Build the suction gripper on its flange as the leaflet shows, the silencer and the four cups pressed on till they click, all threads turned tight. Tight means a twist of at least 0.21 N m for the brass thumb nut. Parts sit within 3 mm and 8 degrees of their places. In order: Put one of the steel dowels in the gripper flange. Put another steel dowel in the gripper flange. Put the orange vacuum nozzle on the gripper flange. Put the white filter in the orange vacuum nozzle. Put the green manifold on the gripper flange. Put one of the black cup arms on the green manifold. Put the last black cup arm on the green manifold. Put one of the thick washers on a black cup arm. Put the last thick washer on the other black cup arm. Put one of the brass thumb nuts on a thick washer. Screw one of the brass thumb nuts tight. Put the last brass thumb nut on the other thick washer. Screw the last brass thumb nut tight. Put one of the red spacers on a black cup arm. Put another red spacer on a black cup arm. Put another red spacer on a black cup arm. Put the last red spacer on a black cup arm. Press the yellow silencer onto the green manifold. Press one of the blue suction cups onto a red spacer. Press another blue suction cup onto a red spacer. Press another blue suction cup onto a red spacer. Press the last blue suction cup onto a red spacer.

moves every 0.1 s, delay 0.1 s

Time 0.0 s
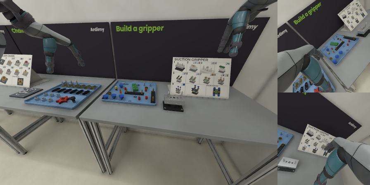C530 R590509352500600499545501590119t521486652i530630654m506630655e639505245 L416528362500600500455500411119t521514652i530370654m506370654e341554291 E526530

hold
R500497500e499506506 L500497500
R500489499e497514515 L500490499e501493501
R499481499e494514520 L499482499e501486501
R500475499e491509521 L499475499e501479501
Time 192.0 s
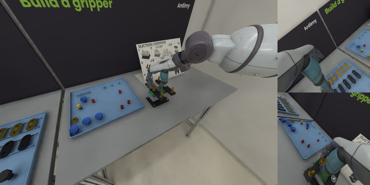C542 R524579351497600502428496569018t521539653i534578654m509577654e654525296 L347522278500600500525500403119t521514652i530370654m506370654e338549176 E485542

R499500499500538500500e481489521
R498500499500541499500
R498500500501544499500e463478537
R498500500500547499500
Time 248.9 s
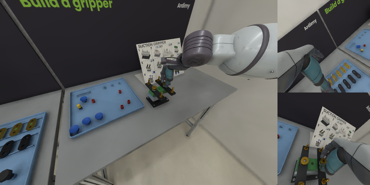C542 R540579360499600504515497599018t521539653i534577654m508576654e650522301 L347522278500600500525500403119t521514652i530370654m506370654e338549176 E485542

R499499501500550498500e449479549
R498500502499550498500e446476545
R498500502498550498500m500494498e444461536
R499500502498549498500e446456527
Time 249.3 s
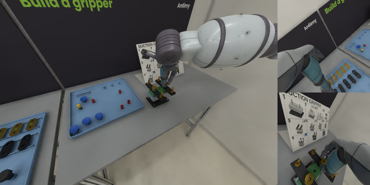C542 R540578360501600503577497563018t520538653i534576654m508576654e629511318 L347522278499600500525500403119t521514652i530370654m506370654e338549176 E485542

R499499502499542497500e456464519
R500499502499532498500e467476512
R500500501499518499500
hold
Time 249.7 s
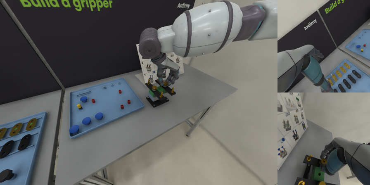C542 R540578360504600502598496520018t520538653i534576654m508577654e616500323 L347522278500600500525500403119t521514652i530370654m506370654e338549176 E485542

R500499501499501499500
hold
R500500501t504514496i498494498m500494498
R500500501499499500500t502506498i499497499m500497499
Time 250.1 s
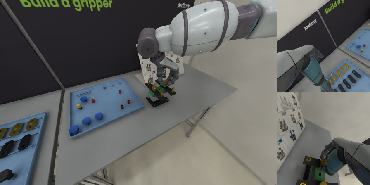C542 R540578361504600501598495520018t520538653i534576654m508577654e616500324 L347522278500600500525500403119t521514652i530370654m506370654e338549176 E485542

R501500500499497500500t500499500i501500500m500501500
R500500500500490500500i501501500
R500500500500482500500i500501500e511497492
R500500499500472500500t501500500i500501500m500501500
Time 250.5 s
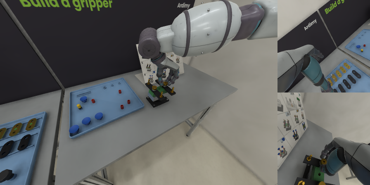C542 R540578361504600501594495533022t519536653i535577654m508578655e618500322 L347522278500600500525500403119t521514652i530370654m506370654e338549176 E485542

R501500498500463500500t500499500i500503500m500502500e530503481
R501500498500456501500t500496500i500504500m500504500
R502500498500451501500e550515465
R502500498501449501500t500498500
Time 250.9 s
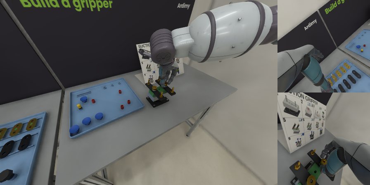C542 R540578360503600502557496582028t520533653i534581654m508582655e633503312 L347522278500600500525500403119t521514652i530370654m506370654e338549176 E485542

R502499498501449501500t501500500i500502500e556530454
R502500499501451501500i499502500
R502500500501454502500e542532456
R502500500500457502500t501500500m501501500e536534461
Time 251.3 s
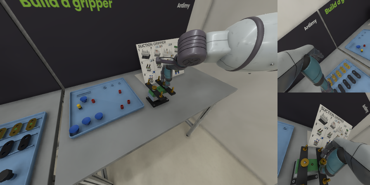C542 R540578360501600504489496599030t520533653i534583654m508583655e653515294 L347522278500600500525500403119t521514652i530370654m506370654e338549176 E485542

R502499500500460502500
R502500501500462502500
R501500501500464502500e511520485
R501501502500465502500
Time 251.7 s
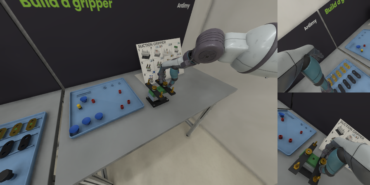C542 R541578360499600504437496577030t521533653i533583654m509584655e661525285 L347522278500600500525500403119t521514652i530370654m506370654e338549176 E485542

R501501502500466502500
R501500502499466501500e499508505
R500500502499465501500
R500501502499465501500
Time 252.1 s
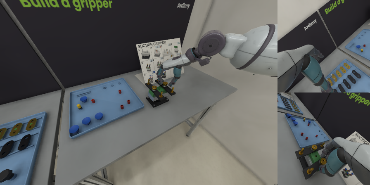C542 R541579360496600502407496536030t521533653i533583654m509584655e660529287 L347522278500600500525500403119t521514652i530370654m506370654e338549177 E485542

R500500502499469500500
R499500501499474500500
R499500500499484500500
hold
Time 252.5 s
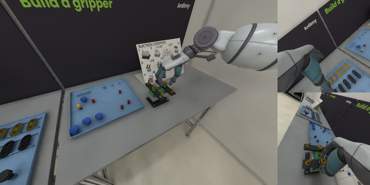C542 R541579360496600501400496500030t521533653i533583654m509584655e656529293 L347522278500600500525500403119t521514652i530370654m506370654e338549176 E485542

R500499500499499500500
hold
R500500500t500501500m500498500
R500501500500501500500t500505500i500497500m500495500
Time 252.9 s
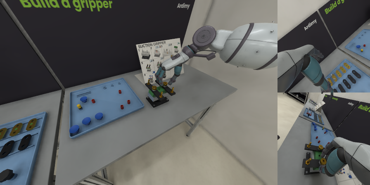C542 R541578360496600500400496499030t521533653i533583654m509583655e656528294 L347522278500600500525500403119t521514652i530370654m506370654e338549176 E485542

R500501500500502500500m500495500
R500500500500504500500t500504500i500497500m500494500
R500500499500506500500t500504500i500496500m500498499
R500500499500511500500t500499500i500501500m500499499e506499491
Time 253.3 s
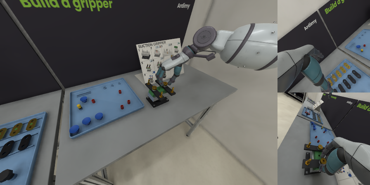C542 R541579360496600500400496504022t521537653i533580654m509579655e657529293 L347522278500600500525500403119t521514652i530370654m506370654e338549176 E485542

R501500499500518500500t501506499i500499500m499497499
R501499499500526500500t502512497i499496499m499493498
R500499499500532501500t503517495i499492498m499491497
R500499499500535501500
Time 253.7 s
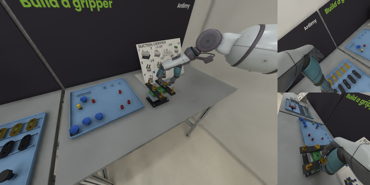C542 R541579360496600501408496539019t521539653i533580654m509577654e660529287 L347522278500600500525500403119t521514652i530370654m506370654e338549176 E485542

R499499498501535501500t502516496i499491498m500491497e504497490
R499499498501534500500t502515496
R498499499501535500500
R498499499500537500500
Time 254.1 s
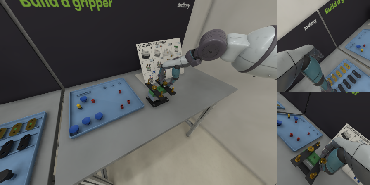C542 R541578360497600503440496580018t521539653i534579655m509577655e661528285 L347521278500600500525500403119t521514652i530370654m506370654e338549176 E485542

R498499499500539500500
R498500500500542499500
R498499500500544499500
R498499500500547499500e461477545
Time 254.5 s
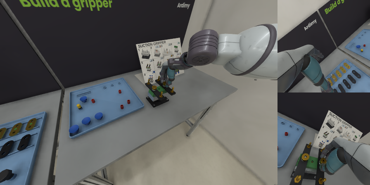C542 R541578360498600503496497600018t521539653i534579655m509577655e654523296 L347521278500600500525500403119t521514652i530370654m506370654e338549176 E485542

R497500501500549499500
R497500502500550498500
R498500502499550498500t503517495e445476545
R498500502499550498500e445463536
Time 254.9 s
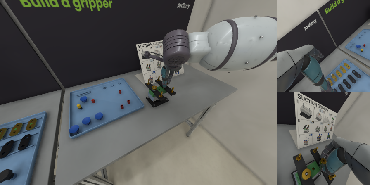C542 R540578360500600503564498577018t520538653i534578654m509576655e635514314 L347522278499600500525500403119t521514652i530370654m506370654e338549176 E485542

R498500503499550498500e446457528
R499499503499543497500e456466520
R499499503499532498500e467475512
R500500502499518499500e480482505
